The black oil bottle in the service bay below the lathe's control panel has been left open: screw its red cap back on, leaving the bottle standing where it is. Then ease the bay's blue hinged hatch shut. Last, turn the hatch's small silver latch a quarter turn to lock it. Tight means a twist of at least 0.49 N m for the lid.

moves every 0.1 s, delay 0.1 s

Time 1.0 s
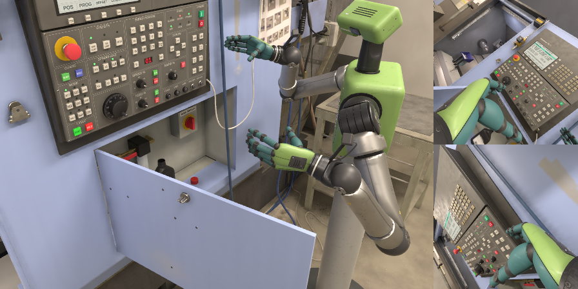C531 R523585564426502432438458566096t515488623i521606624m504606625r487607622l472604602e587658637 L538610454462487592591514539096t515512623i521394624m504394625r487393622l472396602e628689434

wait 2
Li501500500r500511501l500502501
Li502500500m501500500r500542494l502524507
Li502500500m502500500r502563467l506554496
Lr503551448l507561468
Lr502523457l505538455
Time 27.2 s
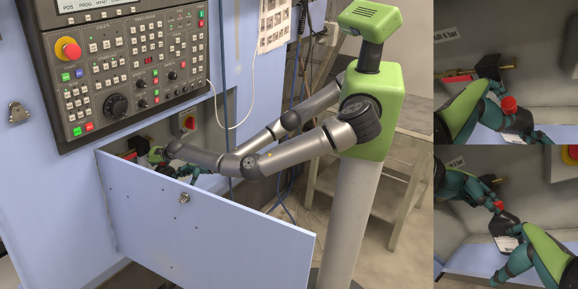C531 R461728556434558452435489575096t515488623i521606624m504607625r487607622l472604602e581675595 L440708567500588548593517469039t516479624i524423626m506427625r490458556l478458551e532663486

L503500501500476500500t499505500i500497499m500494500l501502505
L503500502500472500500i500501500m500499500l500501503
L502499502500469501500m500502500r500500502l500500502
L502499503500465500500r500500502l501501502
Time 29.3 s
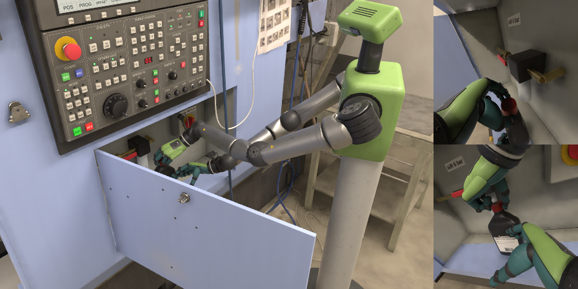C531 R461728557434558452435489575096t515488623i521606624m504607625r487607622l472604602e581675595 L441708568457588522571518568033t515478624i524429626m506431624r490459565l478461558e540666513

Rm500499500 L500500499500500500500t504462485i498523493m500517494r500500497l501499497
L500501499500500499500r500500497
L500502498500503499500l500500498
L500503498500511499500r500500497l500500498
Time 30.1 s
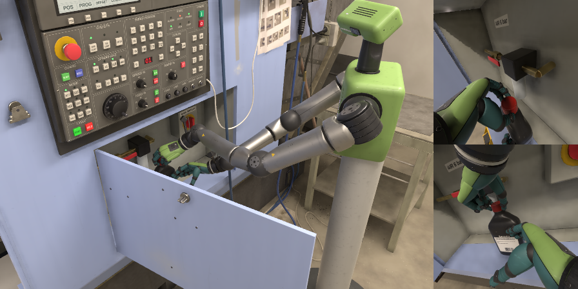C531 R462728556434558452435489575096t515488623i521606624m504606625r487607622l472604602e581675595 L440708567468588535590517541031t516476624i525429626m506432624r490459558l478459552e539672497

L499504498501539499500r500499498l500499499e488490463
L498504498501535500500e488485474
L499504499500529500500
L498504498500526500500
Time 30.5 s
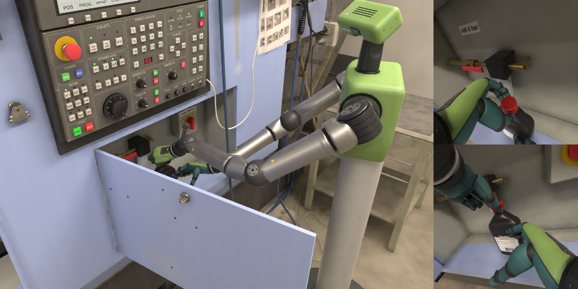C531 R462728556434558452435489575096t515488623i521606624m504606625r487607622l472604602e581675595 L440708567490588547598516491031t516476624i525429626m506432624r490458556l478458551e533666486

L498504498501524500500
L498503499501520500500
Rm499502500 L500503500500511500500
L501503500500504500500
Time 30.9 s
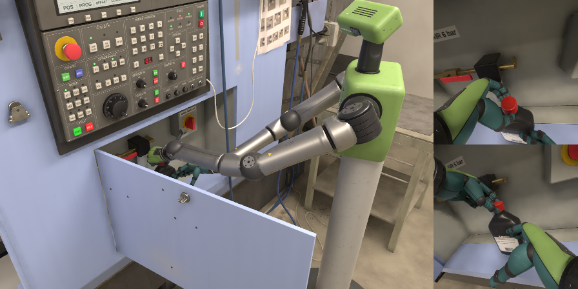C531 R462728556434558452435489575096t515488623i521606624m504605625r487607622l472604602e581675595 L440708567504588548591517463031t516476624i525429626m506432624r490458556l478458551e531661489

hold
Rm500503500
Lt501477493i497515496m500510497
L501502500t500496500i499503500m500502500
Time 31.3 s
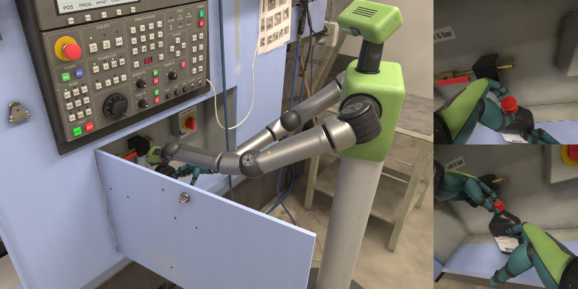C531 R462728556434558452435489575096t515488623i521606624m504605626r487607622l472604602e581675595 L440708567505588548590517459031t516476624i525429626m506432624r490458556l478458551e531660490

Lt500501500i500499500m500499500
Rm500504499 L501501501t500501500i500499500m500499500
Lt500501500i500498500m500499500
L501500501t500502500i500499500m500499500
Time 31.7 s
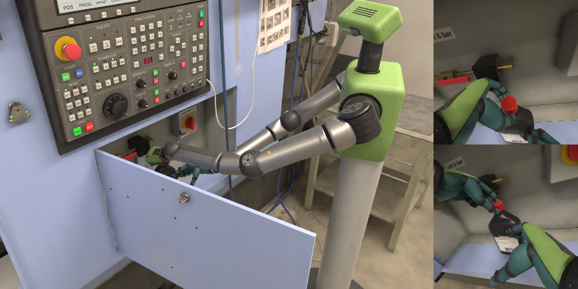C531 R462728556434558452435489575096t515488623i521606624m504606626r487607622l472604602e581675595 L440708567505588548590517459036t516478624i525426626m506429625r490458556l478458551e531660490

L501500501500496500500t500507500i500494500m500493500r500501502l500501502
L502500501500487500500t500507500i499493499m500491500r500501504l500501503e506512490
L503500500500480500500i498494499m500491500l501502506e508516488
L503500501500475500500i499500499m500497500r500501506e509517493
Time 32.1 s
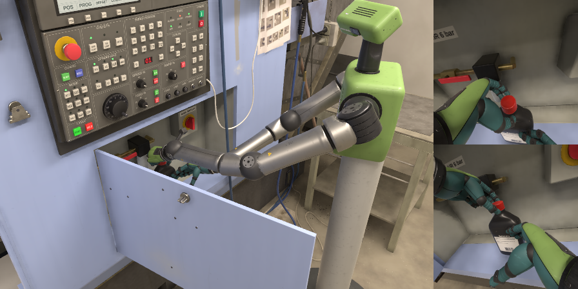C531 R462728556434558452435489575096t515488623i521606624m504607625r487607622l472604602e581675595 L440708568500588548594516471049t516484624i525419626m506421625r490459559l478459553e533664487

L503500502500472500500m500502500l500500503
L502500502500471500500i500503500r500501505l500500502
Rm500501500 L502499502500467500500t499500500r500500502l500500502
L502500503499460500500r500500502l501501502e508504538
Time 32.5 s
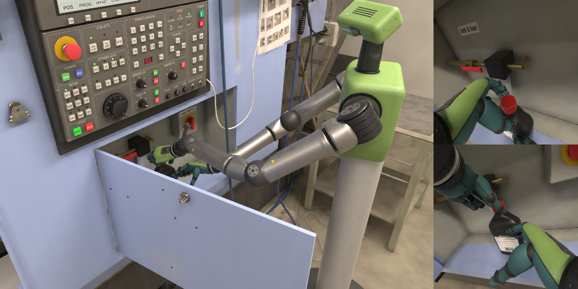C531 R461728556434558452435489575096t515488623i521606624m504608625r487607622l472604602e581675595 L441708567480588544598516511050t516486624i524421625m506421625r490460565l478460558e538671492

L502500504499457500500e505493548
L501499503499461500500e503485553
Rm500500499 L501499502499471500500e503483545
L501500501499485500500e501488524
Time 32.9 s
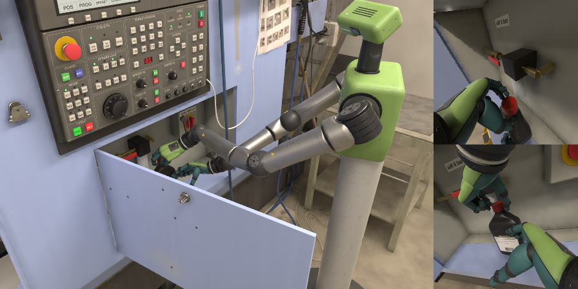C531 R461728556434558452435489575096t515488623i521606624m504607625r487607622l472604602e581675595 L441708568460588526577516562049t515486624i524421625m506421625r490460566l479461559e539667511

hold
Rm500499501
Rm500499501
Lt500495500i500505500m500504500
Lt500489500i500510500m500510500
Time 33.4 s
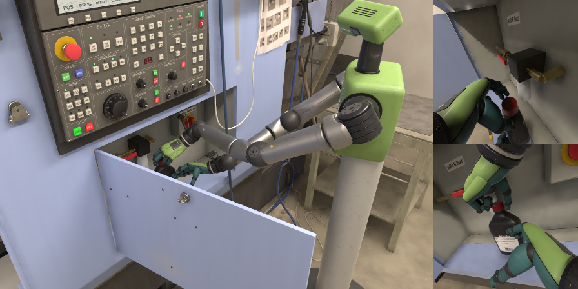C531 R461728557434558452435489575096t515488623i521606624m504606625r487607622l472604602e581675595 L441708568458588522571517568049t515486624i524421625m506421625r490460566l479461559e539666513

Lt500488500i500511500m500511500
Lt500489500i500511500m500511500
Lt501490498i499505499m500502499r500500499l500500499
L500500500t502475492i498512496m499507496r500500497l500500498
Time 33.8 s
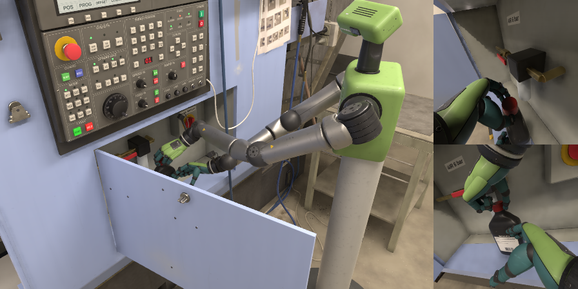C531 R461728556434558452435489575096t515488623i521606624m504606625r487607622l472604602e581675595 L441708568458588522571517568033t515479625i525429626m507432626r490460566l479461559e539666513

Lt504462484i497518494m499513493l501500497
Lt504464485i498519494r500500497
Lt504462485i498523493m500516494r500500497l501499497
L500501500r500500497
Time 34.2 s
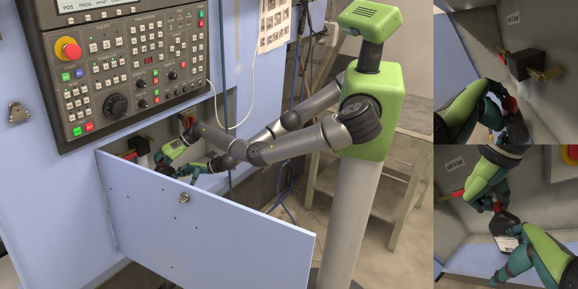C531 R461728557434558452435489575096t515488623i521606624m504606625r487607622l472604602e581675595 L441708568458588522571516568031t515476624i524428625m506432624r490460563l479461556e539666513

L500502499499504500500r500500497l500500498
L500503499499513500500r500500497l500500498
L499503498500523500500
L499504498500531500500
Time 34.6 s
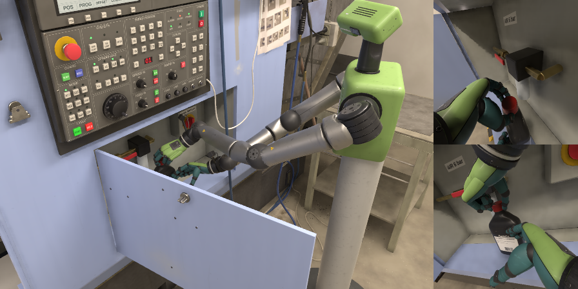C531 R462728556434558452435489575096t515488623i521606624m504606625r487607622l472604602e581675595 L441708568462588527580517558031t515476624i525428625m507432624r491460559l479460553e539669505

L499504498500536500500r499499498l500499498
L499504498500539500500
L499504498500538500500e488489466
L499504498500533500500r500498499l500499499
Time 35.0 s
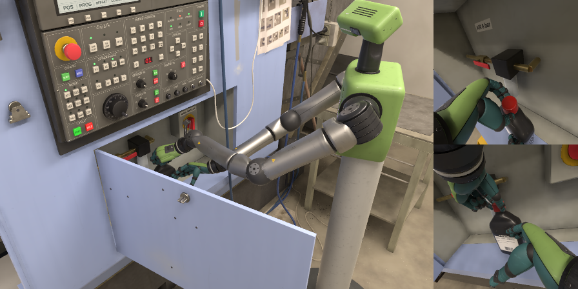C531 R462728556434558452435489575096t515488623i521606624m504606626r487607622l472604602e581675595 L441708568480588543598517511031t515476624i525428625m507432624r490459557l479459551e536669489

L499504498501529499500
L499504499501526499500
Rm500502499 L498504499500524500500
Rm500503499 L499503500500518500500
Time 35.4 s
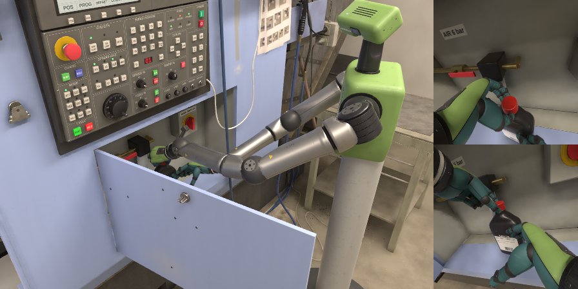C531 R462728556434558452435489575096t515488623i521606624m504604626r487607622l472604602e581675595 L440708567500588547594516470031t515476624i525428625m507432624r490458556l478458551e531661488

hold
Rm500504499
L501503500500501500500
Rm501505499
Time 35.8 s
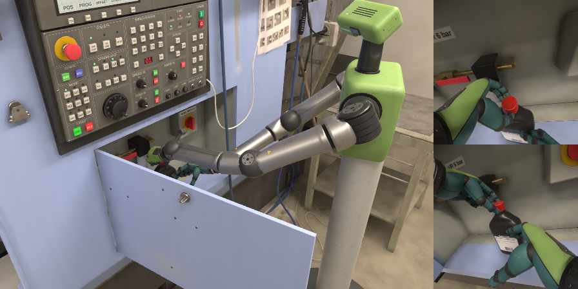C531 R462728556434558452435489575096t515488623i521606624m504605625r487607622l472604602e581675595 L440708567505588547590517460031t515476624i525428625m507432624r490458556l478458551e530660490

hold
Lt504465487m499516494
Rm500505499 L502502501t502482496i498511498m499508498
L502501501t500501500i500499500m500500501
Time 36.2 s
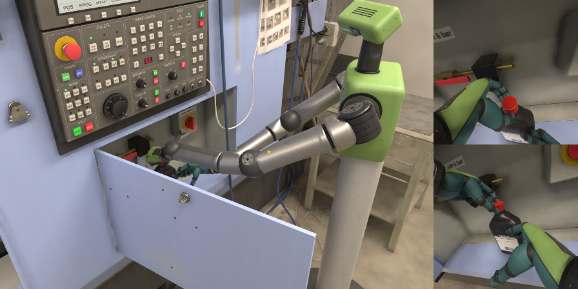C531 R462728556434558452435489575096t515488623i521606624m504605625r487607622l472604602e581675595 L440708567505588547590517460031t515476624i525428625m507432624r490458556l478458551e530660490

L502500501500500500500m500499500
L502499501t500501500i500499500m501499500
Rm501505500 L502498501t500502500i500499500m500499499
Lt500503500i500498500m500498499
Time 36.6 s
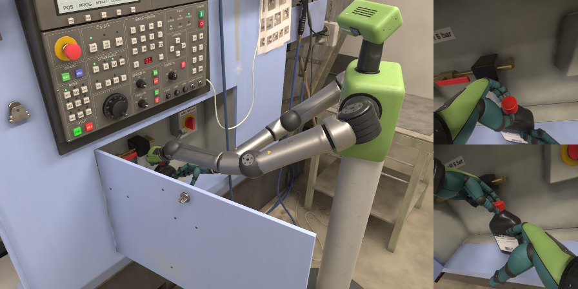C531 R462728556434558452435489575096t515488623i521606624m504606625r487607622l472604602e581675595 L440708568505588547590517460036t515477624i525424626m507428625r490458556l478458551e530660489

L502498502500494500500t500509500i500493499m500492499r500502503l500501501
L503498502500485500500t500507500i499494499m500492500r500502506l500502505e506512490
L504499501499478499500i499495499m500493500r500500505l500501504
L503501501499474499500i499500500m500498500r500500503l500500504
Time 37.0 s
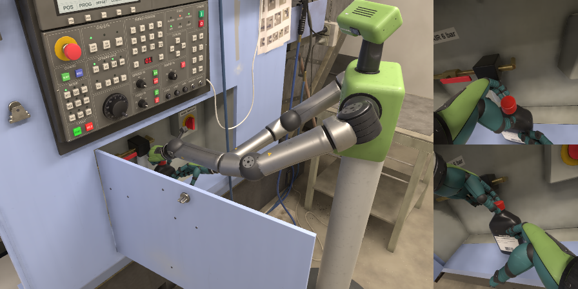C531 R462728556434558452435489575096t515488623i521606624m505608626r487607622l472604602e581675595 L441707568498588547595516473051t514485624i524418625m507420625r490460560l478460554e532664486

Rm499502499 L502500501500472500500i500504500m500501500r500500502l501501504
L502500502500468500500m500503500r500500502l501501504
Rm499501499 L502500502499463499500r500500502e508508530
L502500503499460499500r500500502e505499540
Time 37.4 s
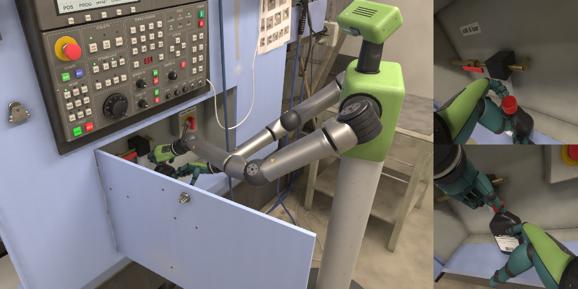C531 R461728556434558452435489575096t515488623i521606624m504608625r487607622l472604602e581675595 L441707568479589542597515517050t515486624i524420625m507421625r490459563l479461558e536669493

Rm500501499 L501500503499462499500r500500502l500500501e504491546
Rm500501499 L501500503499467499500
L501500503499474499500r500501501
Rm500501500 L501500501500484500500
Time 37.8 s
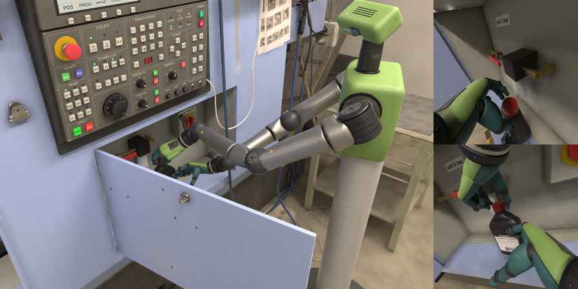C531 R461728556434558452435489575096t515488623i521606624m504608624r487607622l472604602e581675595 L441707568462589526577514563049t515486624i524421625m507421625r490459565l479461560e538664511

Rm500500501
L500501499499499499500
hold
Rm500499500
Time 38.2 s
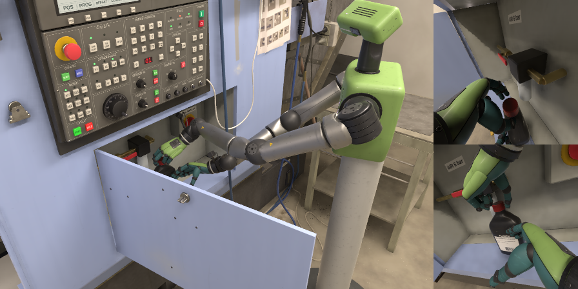C531 R461728556434558452435489575096t515488623i521606624m504607625r487607622l472604602e581675595 L441707568461589522570514570049t515486624i524421625m507421625r490460566l479461560e538663514

Lt500498500i500502500m500502500
Lt500492500i500507500m500507500
Lt500488500i500512500m500511500
Lt500489500i499511500m500511500
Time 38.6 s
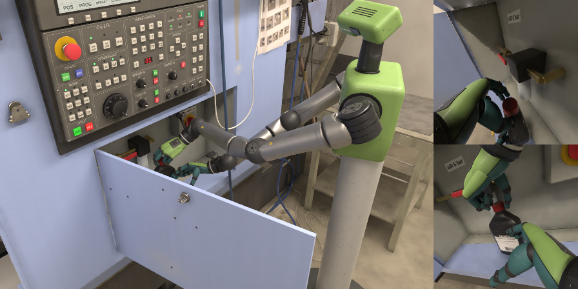C531 R461728557434558452435489575096t515488623i521606624m504607625r487607622l472604602e581675595 L441707568461589522570514570037t515479624i524427625m507428625r490460566l479461560e538663514

Lt500496500i499500500m500503500
Lt502489497i498505498m500502498r500499499l500500499
Lt503474492i498513497m499508496r500500497l501500497
Lt503471490i498516496m499511495
Lt503476493i499514497m499509497r500500497l501499497
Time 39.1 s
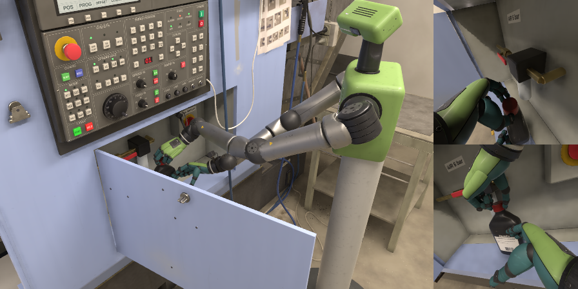C531 R461728557434558452435489575096t515488623i521606624m504607625r487607622l472604602e581675595 L441707569461589522570514570031t514476624i523427625m506432624r490460564l479461558e538663514

L500501500t503475492i499517496m500511496r500500497l501500497
L501503499r500500497l500500498
L501505499m500511497r500500497l500500498
L501507499500501500500t503473491i497518496m500512496r500500497l500500498
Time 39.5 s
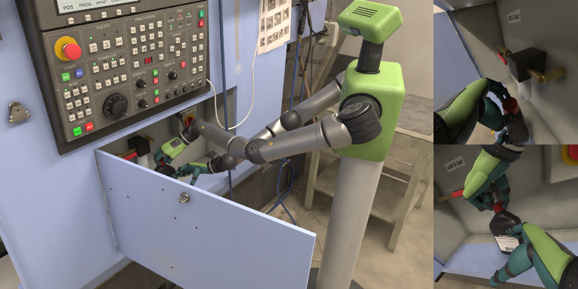C531 R462728556434558452435489575096t515488623i521606624m504607625r487607622l472604602e581675595 L441707568461589522570514570030t515475624i525427625m506432624r490460560l479461554e538663514

L501508499500505500500t503469489i497520495m499514495l500499498
L500508499500511499500t503466487i497522494m499516494r500499498l500499498
L500508498500517499500t503465486i497524493
L500508498500521499500m500516494l500499499
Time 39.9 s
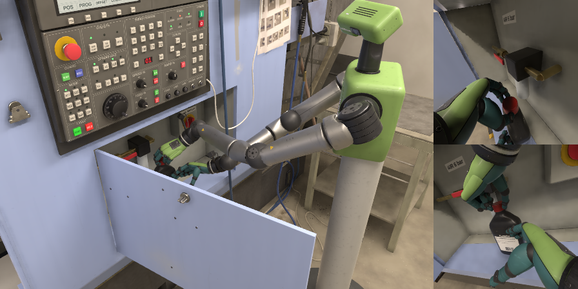C531 R462728556434558452435489575096t515488623i521606624m504607625r487607622l472604602e581675595 L441708568464589528580514559030t515474624i524427625m505432624r491459557l479460552e538667507

L500508498500523499500r499499499l500499499
L500508499500523499500
L500508499500522499500e496501475
L500508498500520499500t501466486r500498499
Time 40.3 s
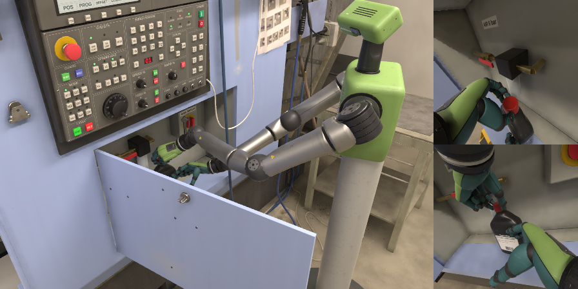C531 R462728556434558452435489575096t515488623i521606624m504606625r487607622l472604602e581675595 L441708568475589538594514530030t518474624i524427625m506432624r490459557l478459551e537669495

L500508498500518499500
L501508499500516499500
L501508499499510499500
Rm500504499 Lt497466486
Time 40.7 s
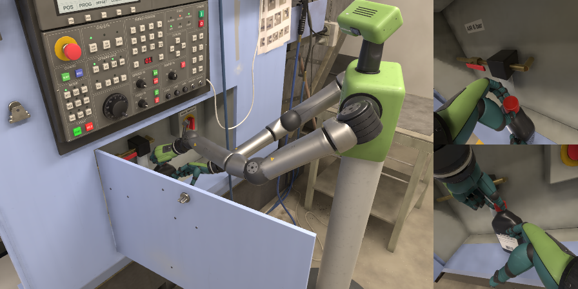C531 R462728556434558452435489575096t515488623i521606624m504603626r487607622l472604602e581675595 L441708568483589543599514509029t519474624i524427625m506433624r490457556l478459551e535668490

hold
Rm500505499
Rm499506499 L502507498t495465486m500514495
Rm499507499 L502506498500497499500
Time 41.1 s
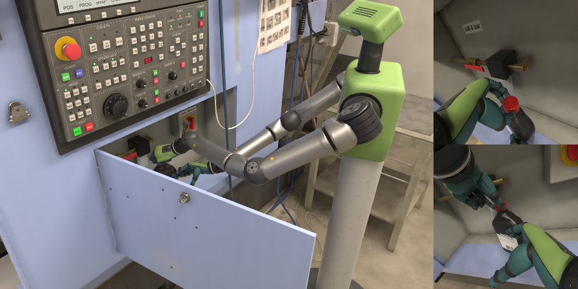C531 R462728556434558452435489575096t515488623i521606624m504603626r487607622l472604602e581675595 L441708568483589543599514509029t519474624i524427625m506433624r490457556l478459551e535668490

Rm499508499 L502504499500492499500
Rm500508498 L502503499499488499500
L502501499499486499500t496466486m500515494
Rm500507498 L502501498499485500500
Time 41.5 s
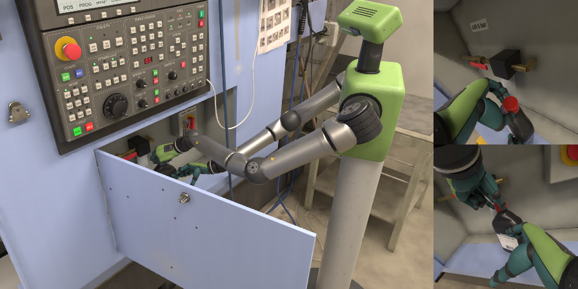C531 R462728556434558452435489575096t515488623i521606624m504605626r487607622l472604602e581675595 L441707568477589540596514525029t515474624i524427626m506432625r490457556l478459551e536669494

Rm499507498 L502501498499485500500
Rm499507498 L502501498500484500500
L502501499500484500500
L502501499499487500500
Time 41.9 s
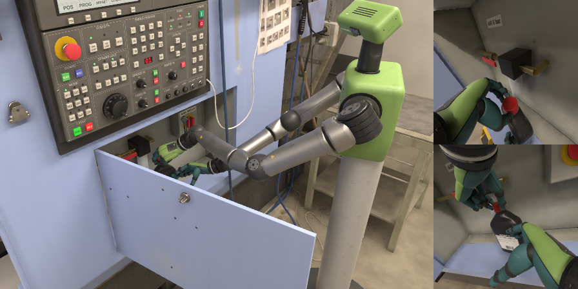C531 R462728556434558452435489575096t515488623i521606624m504608625r487607622l472604602e581675595 L442707567469589533587513547029t512473623i524427625m506432625r490457556l478459551e538670500

L502501499499490500500
L501502499499494500500t503467487m500517493
Rm501505499
Rm501504499 Lt505468488
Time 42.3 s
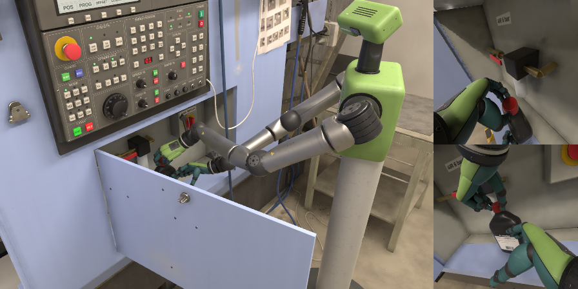C531 R462728556434558452435489575096t515488623i521606624m503608625r487607622l472604602e581675595 L442707567466589529582513555028t511473623i524428625m507432625r490457556l478459551e538669504

hold
Rm501504500
Rm501503500
L500501500t503473491i498519495m499514494
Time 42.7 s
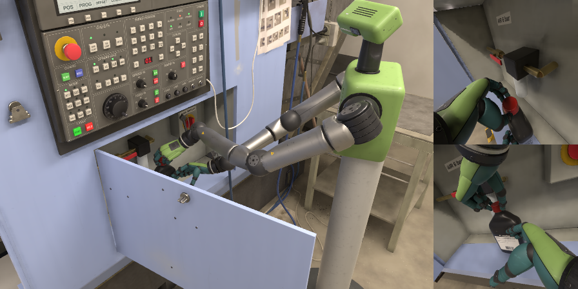C531 R462728556434558452435489575096t515488623i521606624m504608625r487607622l472604602e581675595 L442707567466589529582513555029t512473623i524428625m507432625r490457556l478459551e538669504

L499501502t501489497i499507498m500505498
L498500504500500501500t500501500i500499500m500499500
Rm500502500 L498500504i499499500
L498500503t500501500i499499500m500499500
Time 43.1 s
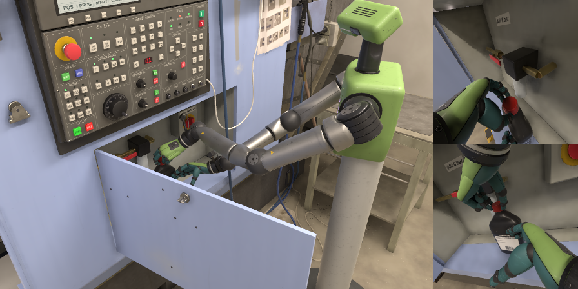C531 R461728557434558452435489575096t515488623i521606624m505610625r487607622l472604602e581675595 L441707568465589529582514555033t512475624i525425626m507430625r490457556l478459551e538668505

Rm500498500 L498500503t500502500i499499500m500498500
Rm500497500 L499500503500501501500t500506500i500496500m500495500r500501501l500500501
L500499502496506503500t501510500i500492499m500491499r500502504l500500503
R501500501m500498500 L500499501491511506500t502508500i499492499l500501503e498501489
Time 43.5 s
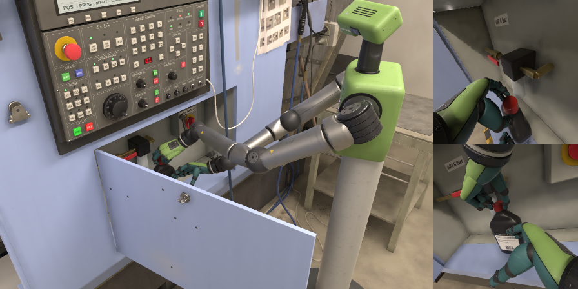C531 R461728557434558452435489575096t515488623i521606624m504607625r487607622l472604602e581675595 L441707569465589529584517552043t512481624i524420626m507425625r490458557l478459552e538668506

R502500501 L500500501487515508500t502505501i499496500m499496500r500501506l501502505
R502501502 L501500502484517508500t502501501i500502501r500501505l500501503
R502501502 L501500502481518507500i500505500r500501504l500500503
R502500502 L500499502480518504500i500505500m500501500r500500502l500500502
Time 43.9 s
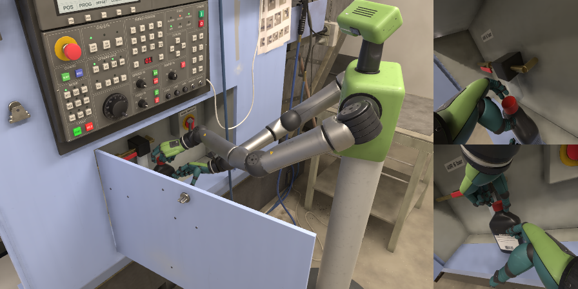C531 R462728557434558452435489575096t515488623i521606624m504606625r487607622l472604602e582676596 L441707570460590516590535525051t514485624i524419626m506420625r490460564l478460557e537668501

R502500502 L499499502479518500500r500500502
R502500502 L499499503478517496500
L499500503476516493500l501500501
L499500504476515491500i500502500
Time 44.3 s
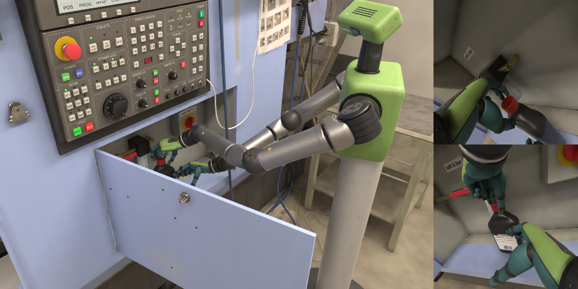C531 R463728558434558452435489575096t515488623i521606624m504606625r487607622l472604602e582676598 L441707570466594495594533489049t515485625i524420626m506421625r490460566l478460558e534663502

L499500503478513491500
L500499503481511494500i500502500l500501501
L500501505488508496500i500501500m502497500
Lm502494500
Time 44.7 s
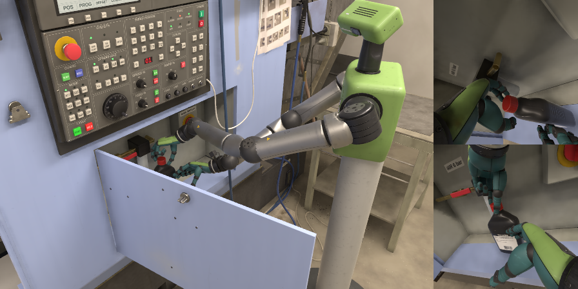C531 R463728558434558452435489575096t515488623i521606624m504606625r487607622l472604602e582676598 L441707569471592475592520467047t515485625i524422626m505425625r490460566l479461560e533657508

R500500501 L498500502498501498500m502494500
hold
R500500500 Lm501497500
L500500499
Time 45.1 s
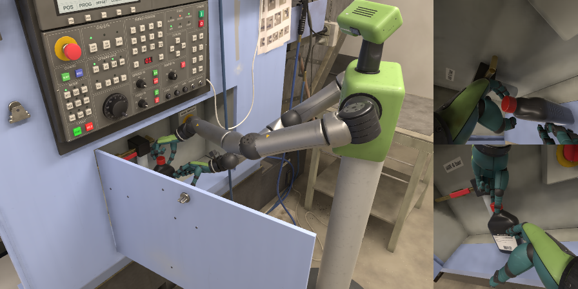C531 R463728558434558452435489575096t515488623i521606624m504606625r487607622l472604602e583676598 L441707570473592474592518466049t515485625i524421626m507420625r490460566l479461560e533656510

hold
hold
L498501500t500495500m499504500
L496501501t500489500m499511500
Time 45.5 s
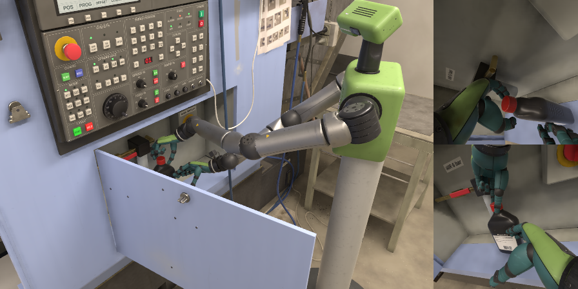C531 R463728558434558452435489575096t515488623i521606624m504606625r487607622l472604602e582676598 L440707570473592474592518466048t515484625i524421626m507420625r490460566l479461560e533655511

R499500501 Lt500488500m499512500
R498500502 L499501500t500492500i500501500m499500500
R498500502 L500503499t501493498i499506499m499503498r500500499l500500499
R498500502 L500504499500500499500t502479493i499513498m499511496r500500497l501500498
